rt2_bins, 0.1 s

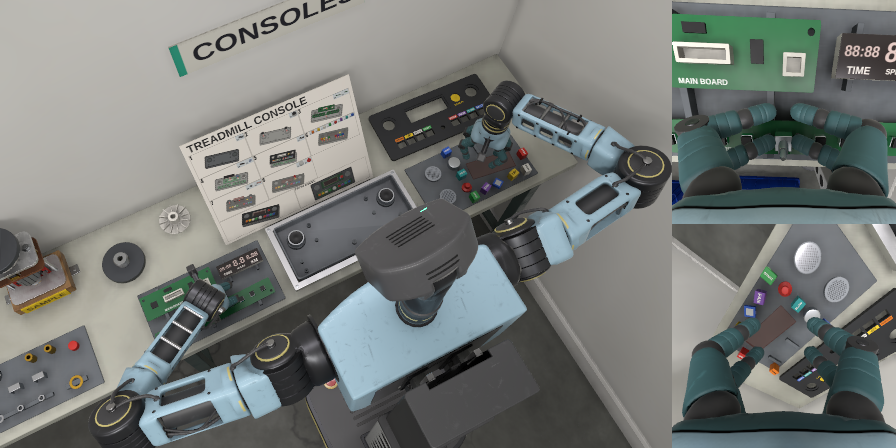R 373 -412 133, 0 -1 -100, 76 65 -1, 47, tips 19 -32 131, 19 32 131, -19 32 131, -19 -32 131. L 357 325 19, 26 2 -97, 4 -100 -1, 12, tips 19 13 109, 19 -15 109, -19 -16 109, -19 15 110. Base. Camera -118 229 1435, 34 -17 -92, -45 -89 0

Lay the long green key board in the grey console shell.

0 128 128 128 128 128 128 145 128 128 128 128 128 128 128 128 128 128 128 128 128 128 128 128 128 128 252 128 125 126 128 133 125 128 133 125 128 123 125 128 128 128
